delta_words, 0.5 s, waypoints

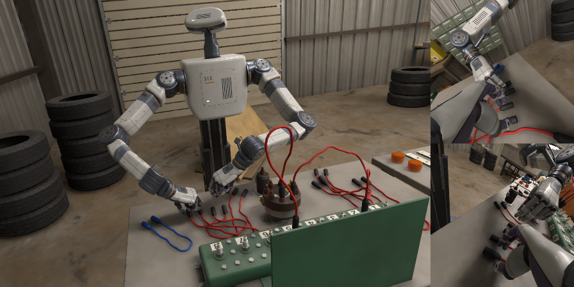R -162 637 933, -1 98 20, 95 -5 30, 28, tips 15 26 124, 24 69 125, 7 69 125, -10 40 66, -21 39 59. L -29 589 963, -11 98 18, 95 5 30, 33, tips 15 -23 124, 24 -71 125, 7 -71 126, -10 -40 66, -21 -39 60. Base. Camera 674, -3 37 93, 100 9 0

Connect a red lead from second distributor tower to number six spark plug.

R left 1 down 22 away 4 tipaway 1 open 1t500499500i500500500m500499500r500500500l500500500 L right 0 tipaway 0t500501500i500500500m501501499r500500500l500500500 B500500500
